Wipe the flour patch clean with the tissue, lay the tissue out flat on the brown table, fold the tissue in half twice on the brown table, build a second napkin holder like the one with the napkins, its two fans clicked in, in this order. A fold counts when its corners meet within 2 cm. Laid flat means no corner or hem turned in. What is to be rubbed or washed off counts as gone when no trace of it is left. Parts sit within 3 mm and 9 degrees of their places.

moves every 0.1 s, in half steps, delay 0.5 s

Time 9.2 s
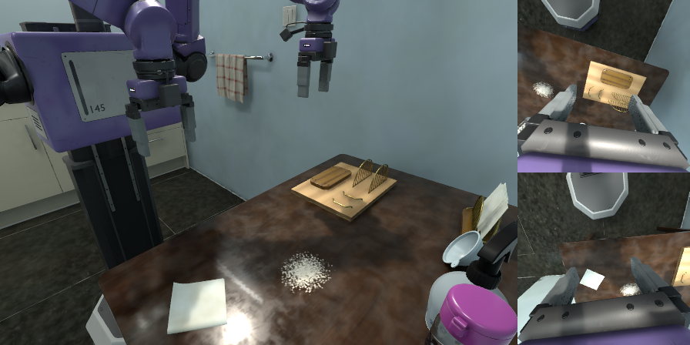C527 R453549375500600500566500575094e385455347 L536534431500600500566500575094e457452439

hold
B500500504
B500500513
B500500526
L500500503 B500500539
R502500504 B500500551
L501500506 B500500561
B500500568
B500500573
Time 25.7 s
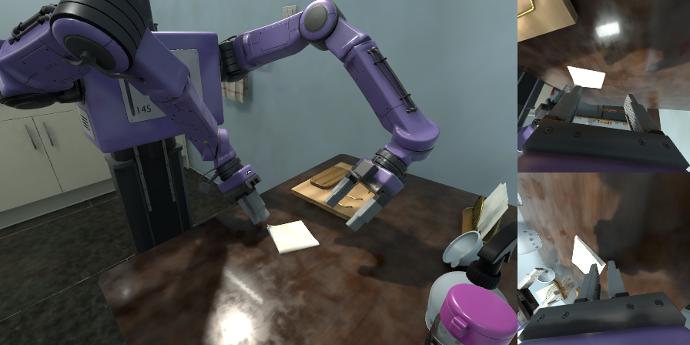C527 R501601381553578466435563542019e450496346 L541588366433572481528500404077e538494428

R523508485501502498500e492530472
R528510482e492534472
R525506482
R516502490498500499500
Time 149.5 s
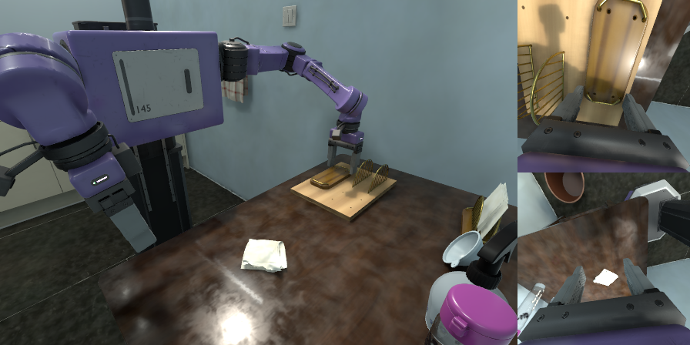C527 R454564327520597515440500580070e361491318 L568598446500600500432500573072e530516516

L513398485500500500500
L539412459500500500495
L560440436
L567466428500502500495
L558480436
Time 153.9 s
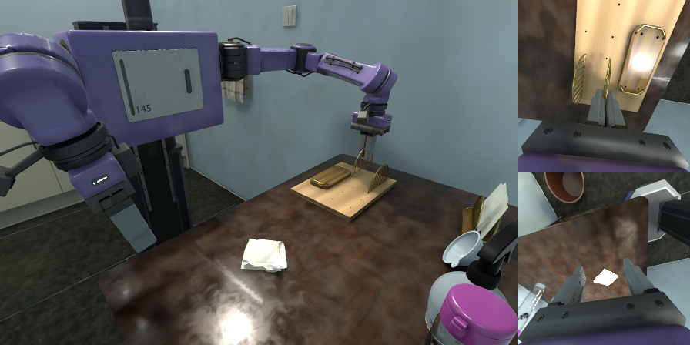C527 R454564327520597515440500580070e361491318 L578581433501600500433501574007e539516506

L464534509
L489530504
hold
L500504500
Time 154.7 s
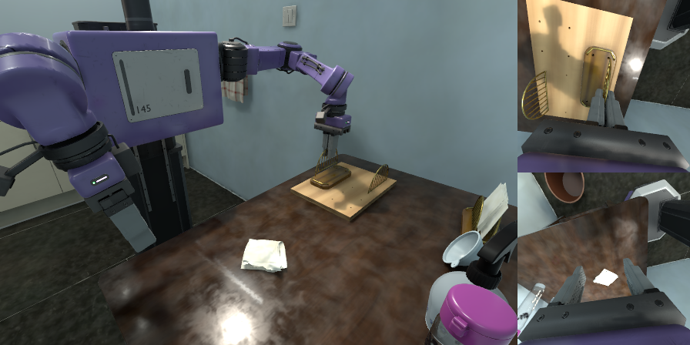C527 R454564327520597515440500580070e361491318 L554584440500600500432500574007e528515518

L501504498
L503508497
L503512497
L501514498
L500514500
L500514500
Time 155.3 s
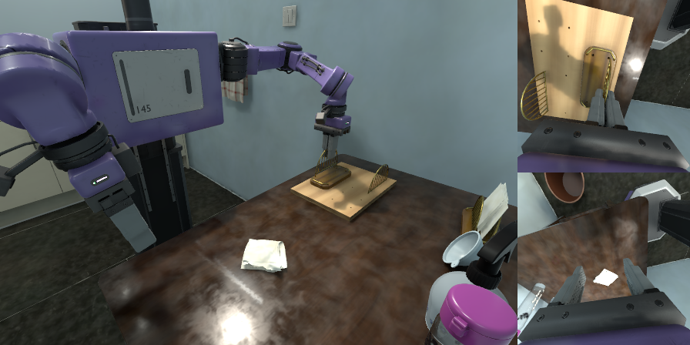C527 R454564327520597515440500580070e361491318 L554584440500600500432500574007e528515518

hold
hold
hold
hold
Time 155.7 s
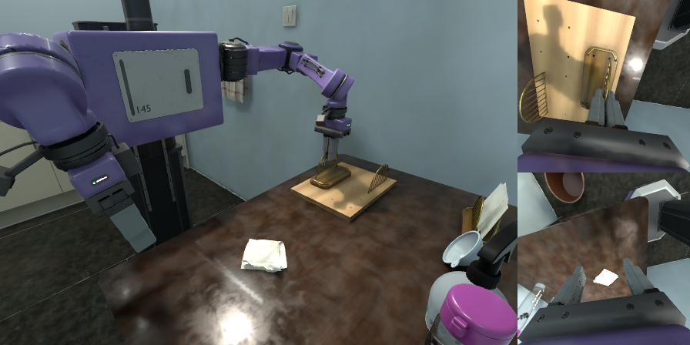C527 R454564327520597515440500580070e361491318 L554586439500600500432500574007e529515518

L500504500
L500510500
L500514500
L500516500
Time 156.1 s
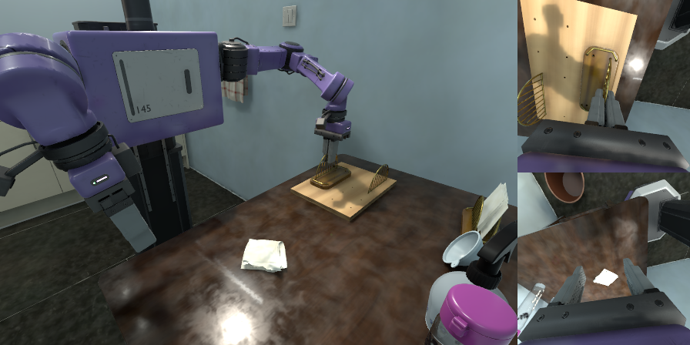C527 R454564327520597515440500580070e361491318 L554588439500600500432500574007e529515517

hold
L500514500
hold
hold
hold
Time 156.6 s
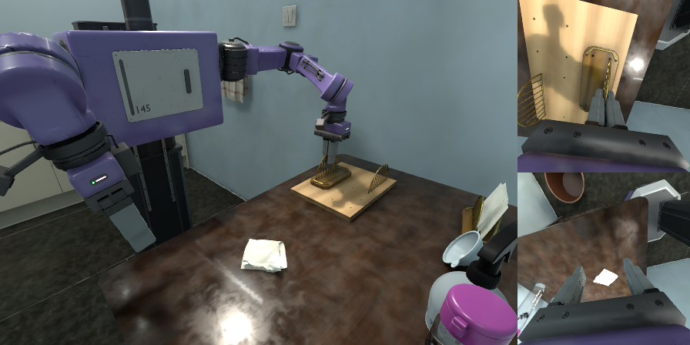C527 R454564327520597514440500580070e361491318 L554588439501600500432501574007e529515517

L500506500500500500511
L500498500500500500512
L500478500
L501448498500500500503
L505424497
L518416491
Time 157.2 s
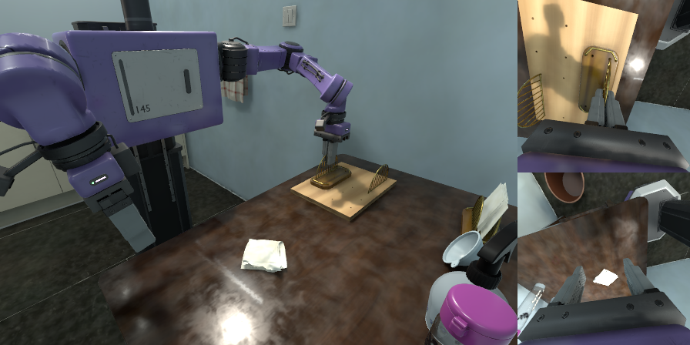C527 R454564327520597515440500580070e361491318 L554589439501600500432501574007e529515517

L549440478
L580472462
L601498453
L609506450
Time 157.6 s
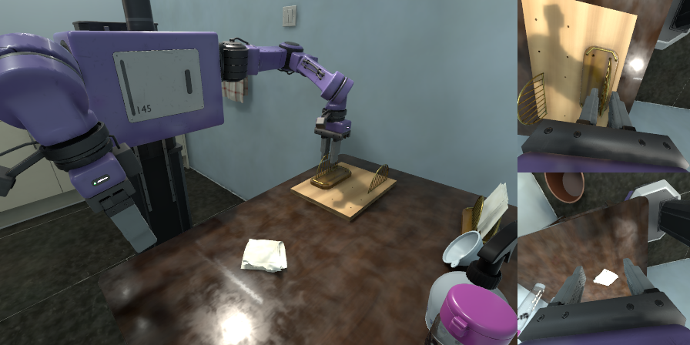C527 R454564327520597515440500580070e361492318 L554586439500600500432501574022e528515518

L609508450
L605506451
L590506460
L571506467
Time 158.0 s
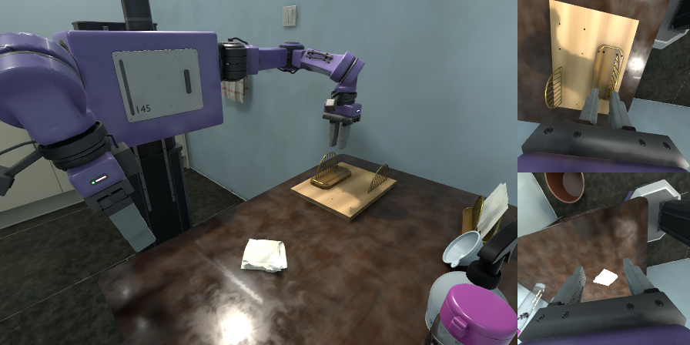C527 R454564327520597514440500580070e361491318 L561575436500600500432501574022e532515515

L542504480
hold
L506500499
hold
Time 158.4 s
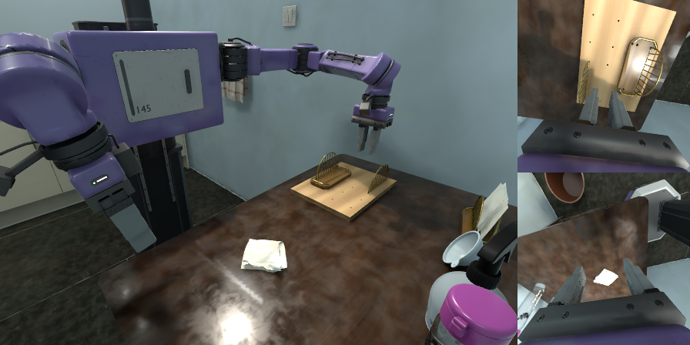C527 R454564327520597514440500580070e361491318 L580576427500600500432500574022e541516502

hold
L503522500500502500500e500512497
L504542498
L503560500
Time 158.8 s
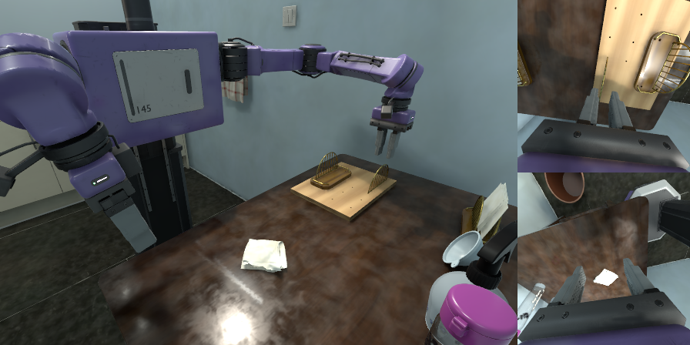C527 R454564327520597515440500580070e361491318 L589577423500600500432500574022e545516495

L503562500
L502560501
L500550500
L499534502
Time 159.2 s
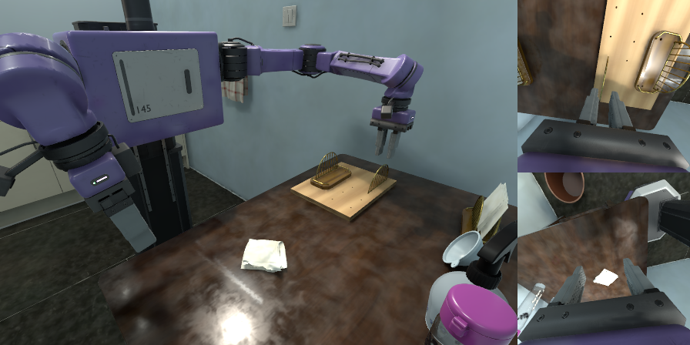C527 R454564327520597515440500580070e361492318 L589577423500600500433501574022e545517495

hold
hold
L500500500500500500478
hold
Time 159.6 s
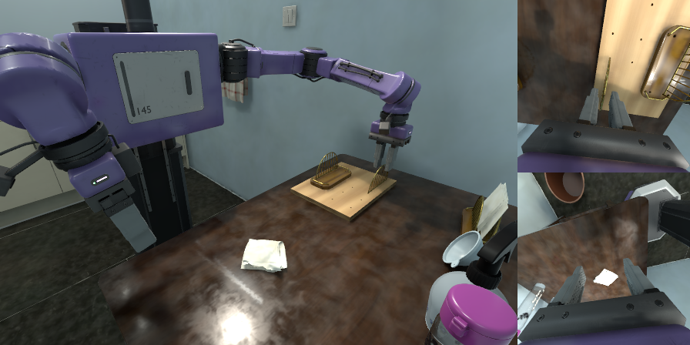C527 R454564327520597514440500580070e361492318 L590588423500600500433500574022e546519493

hold
hold
hold
hold
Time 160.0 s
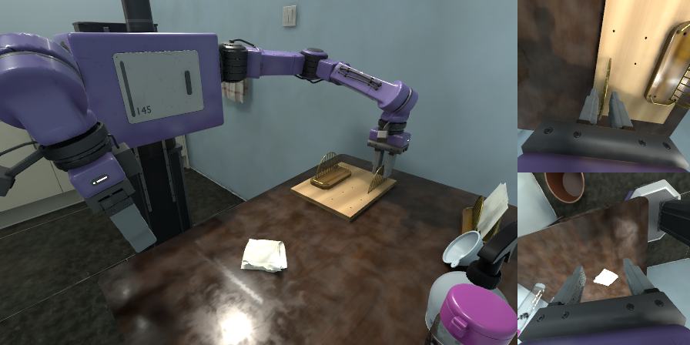C527 R454564327520597515440500580070e361492318 L590592423500600500433500574022e546520493

L498486499
L498468499
L497444500
L490428502
L457438514502498501500
L423460527
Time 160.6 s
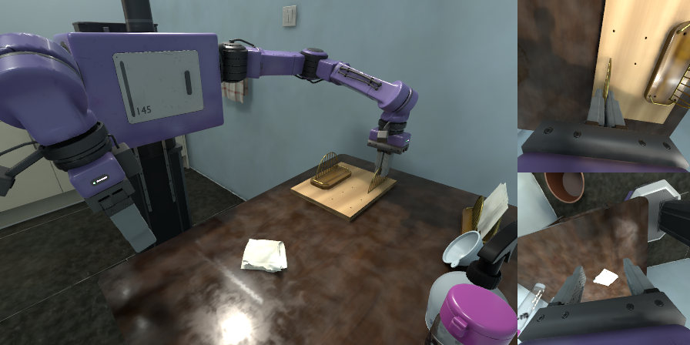C527 R454564327520597515440500580070e361492318 L590592423500600500433500574007e546520493

L394484537
L385496540
L386502538
L398508533e458494554
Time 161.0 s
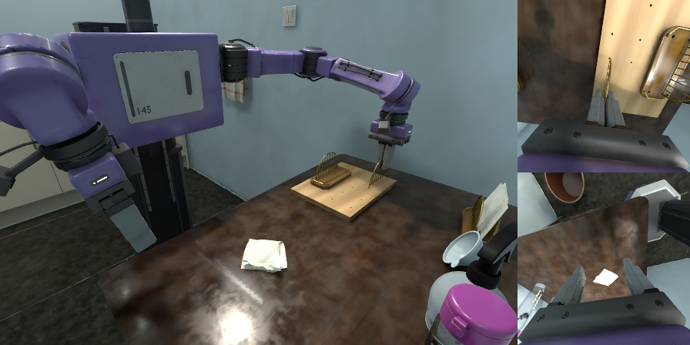C527 R454564327520597515440500580070e361492318 L589584423500600500433501574007e545518494

L428522524e471494536
L460534514e486496517
L485532506e496500505
hold
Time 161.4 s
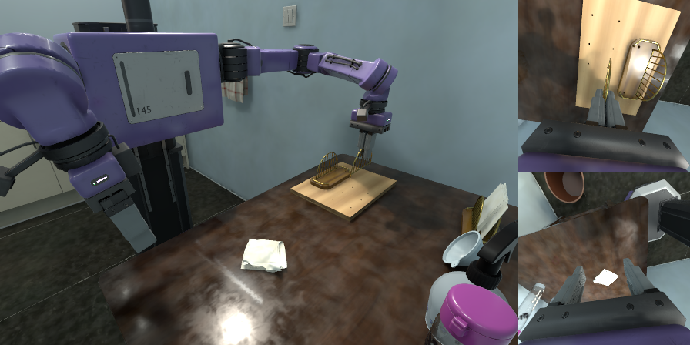C527 R454564327520597515440500580070e361492318 L574579428501600500433500574007e540517505

hold
hold
hold
L500502500
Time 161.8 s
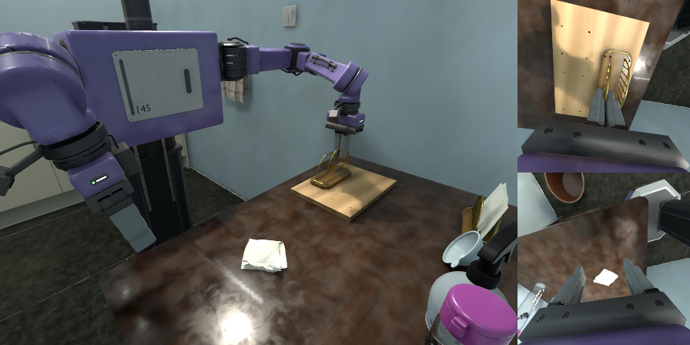C527 R454564327520597515440500580070e361491318 L560582433500600500432500574007e534516512

L504506498
L505510497
L503512497
L501514498
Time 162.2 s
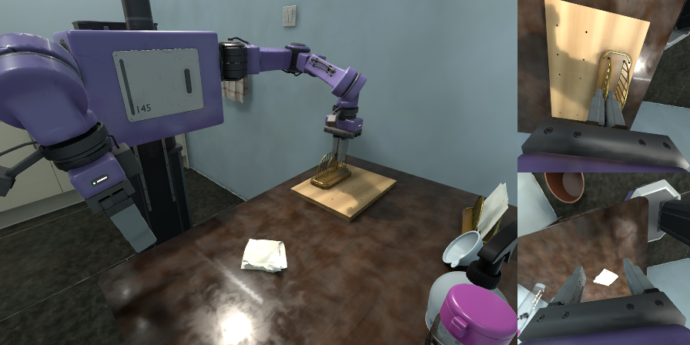C527 R454564327520597515440500580070e361491318 L560584433500600500432500574007e534516512

L500514500
L500512500
hold
hold
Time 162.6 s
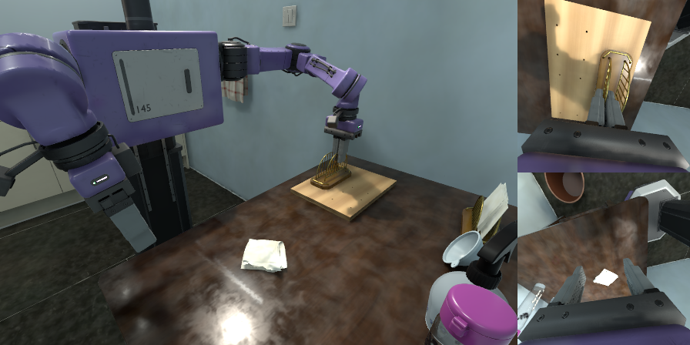C527 R454564327520597515440500580070e361491318 L560585433500600501433499574007e534516511

L500502500
hold
hold
L500504500
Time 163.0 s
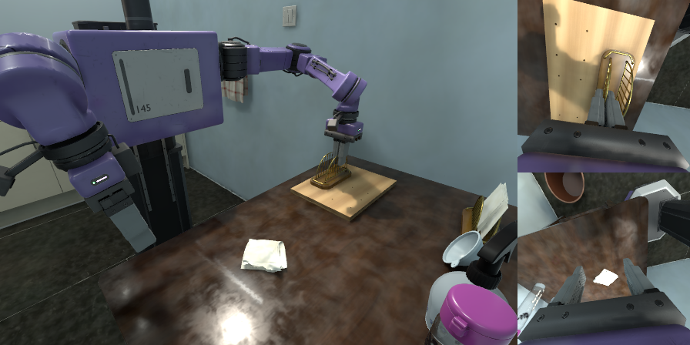C527 R454564327520597514440500580070e361491318 L560587433500600500432500574007e535516511

L500508500
L500512500
L500514500
L500514500
hold
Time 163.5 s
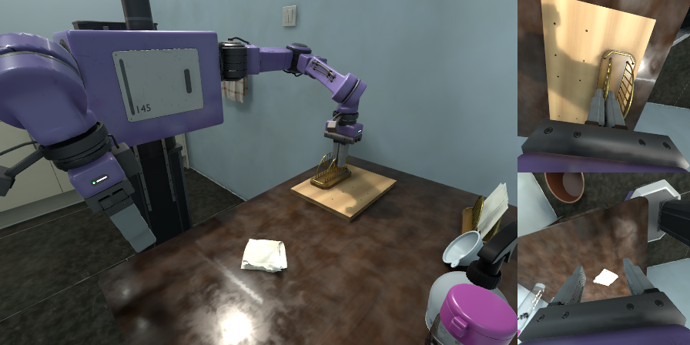C527 R454564327520597515440500580070e361491318 L560588433500600500432500574007e535517511

hold
hold
L500506500500500500511
L500498500500500500512
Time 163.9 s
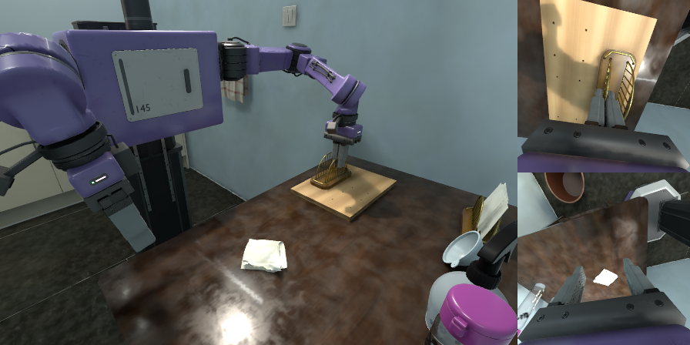C527 R454564327520597514440500580070e361491318 L560589433500600500432500574007e535517511

L500474500
L500442500498500499508
L497414500
L495396496500500500528
L490386487
